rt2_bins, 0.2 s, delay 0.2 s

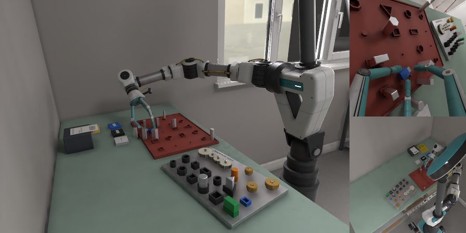R 614 -318 878, -23 67 -70, 71 62 35, 33, tips 0 -23 199, 20 11 199, -20 11 199. Base. Camera 806 703 1301, -28 -90 -34, -95 31 -5

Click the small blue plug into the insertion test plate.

0 128 128 125 127 126 128 207 128 128 128 128 128 128 128 128 128 128 128 128
